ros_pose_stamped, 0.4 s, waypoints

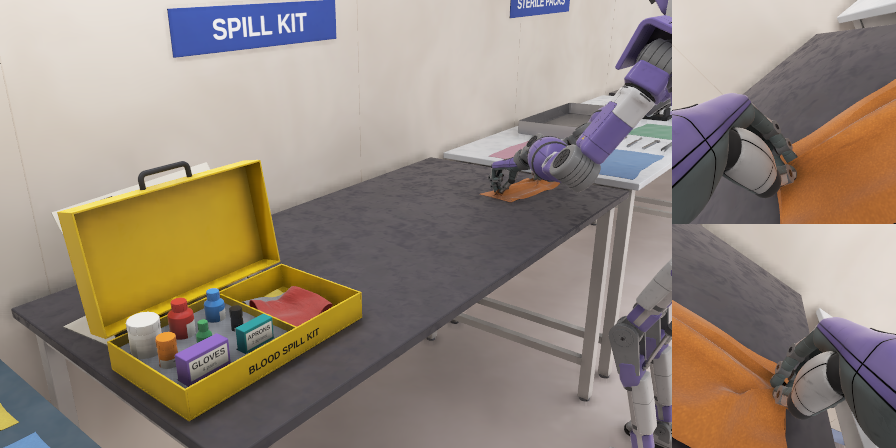R 483 -120 22, 24 -3 -97, 96 -13 24, 0, tips 16 46 121, 24 57 125, 6 55 124, -10 41 58. L 517 86 23, 24 -3 -97, -96 13 -24, 0, tips 16 -42 122, 23 -57 125, 6 -56 124, -10 -42 58. Base. Camera -469 1860 649, 66 -67 -35, -72 -69 -4
right_pose: {position: {x: 0.4835, y: -0.1198, z: 0.0219}, orientation: {x: 0.749, y: 0.652, z: 0.082, w: 0.091}}
right_gripper: {position: 0.0000}
right_thumb: {thumb_x: 0.0164, thumb_y: 0.0458, thumb_z: 0.1213}
right_index: {index_x: 0.0239, index_y: 0.0573, index_z: 0.1247}
right_middle: {middle_x: 0.0056, middle_y: 0.0552, middle_z: 0.1240}
right_ring: {ring_x: -0.0098, ring_y: 0.0414, ring_z: 0.0585}
left_pose: {position: {x: 0.5172, y: 0.0859, z: 0.0230}, orientation: {x: -0.652, y: 0.748, z: -0.092, w: 0.080}}
left_gripper: {position: 0.0000}
left_thumb: {thumb_x: 0.0160, thumb_y: -0.0420, thumb_z: 0.1224}
left_index: {index_x: 0.0233, index_y: -0.0573, index_z: 0.1252}
left_middle: {middle_x: 0.0063, middle_y: -0.0556, middle_z: 0.1243}
left_ring: {ring_x: -0.0099, ring_y: -0.0415, ring_z: 0.0584}
base: {forward: 0.0000, left: 0.0000, turn_left: 0.000}

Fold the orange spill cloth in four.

right_pose: {position: {x: 0.4869, y: -0.1190, z: 0.0264}, orientation: {x: 0.749, y: 0.651, z: 0.082, w: 0.091}}
right_gripper: {position: 0.0213}
right_thumb: {thumb_x: 0.0154, thumb_y: 0.0292, thumb_z: 0.1247}
right_index: {index_x: 0.0238, index_y: 0.0639, index_z: 0.1260}
right_middle: {middle_x: 0.0062, middle_y: 0.0638, middle_z: 0.1256}
right_ring: {ring_x: -0.0098, ring_y: 0.0403, ring_z: 0.0663}
left_pose: {position: {x: 0.5213, y: 0.0864, z: 0.0271}, orientation: {x: -0.652, y: 0.749, z: -0.092, w: 0.080}}
left_gripper: {position: 0.0205}
left_thumb: {thumb_x: 0.0151, thumb_y: -0.0298, thumb_z: 0.1247}
left_index: {index_x: 0.0233, index_y: -0.0636, index_z: 0.1259}
left_middle: {middle_x: 0.0062, middle_y: -0.0636, middle_z: 0.1259}
left_ring: {ring_x: -0.0099, ring_y: -0.0404, ring_z: 0.0663}
base: {forward: 0.0000, left: 0.0002, turn_left: 0.000}
